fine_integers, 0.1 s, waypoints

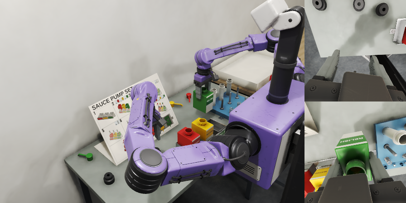R 497 -199 154, 0 -1 -100, -5 -100 1, 58. L 387 290 219, 0 0 -100, -26 -97 0, 68. Base. Camera -245 817 925, 63 -56 -54, -69 -72 -7
49707,-19854,15447,31329,-836,69,5780,38729,29050,21942,31122,-4108,-27,6786,0,0,0

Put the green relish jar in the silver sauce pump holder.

41353,-16149,15600,31420,-517,-70,5323,38725,29064,21931,31128,-3916,22,6786,4,0,-1
